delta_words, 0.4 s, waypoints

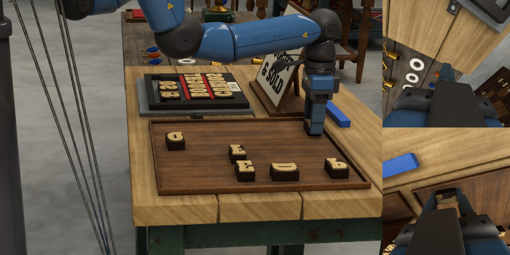R 286 510 1346, 0 100 0, 5 0 -100, 49. L -68 455 1869, 0 100 0, -91 0 -41, 0. Base. Camera 536, 1 36 93, 100 -2 0

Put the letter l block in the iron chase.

R left 1 up 21 tipaway 0 close 8 L right 0 B500500500
